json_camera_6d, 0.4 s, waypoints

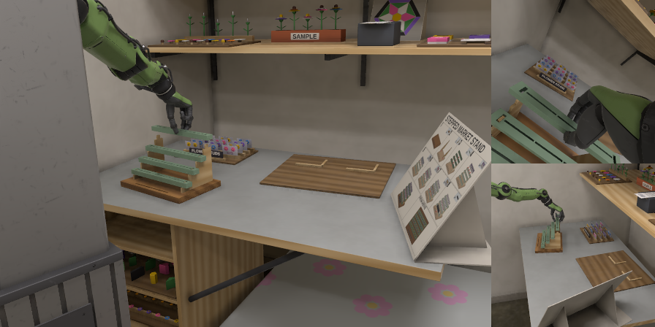R -223 -119 1642, 7 96 26, 60 -25 76, 23, tips 16 28 124, 24 66 126, 7 65 125, -10 38 62. Base. Camera 559, -3 -95 -30
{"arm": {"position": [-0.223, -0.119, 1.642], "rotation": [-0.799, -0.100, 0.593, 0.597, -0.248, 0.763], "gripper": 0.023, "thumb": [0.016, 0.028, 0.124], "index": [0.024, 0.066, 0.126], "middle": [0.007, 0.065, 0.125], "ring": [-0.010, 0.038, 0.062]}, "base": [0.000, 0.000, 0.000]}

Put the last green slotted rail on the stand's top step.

{"arm": {"position": [-0.223, -0.112, 1.644], "rotation": [-0.799, -0.101, 0.592, 0.597, -0.249, 0.763], "gripper": 0.008, "thumb": [0.016, 0.034, 0.123], "index": [0.023, 0.064, 0.125], "middle": [0.007, 0.061, 0.124], "ring": [-0.010, 0.038, 0.062]}, "base": [0.000, 0.000, 0.000]}
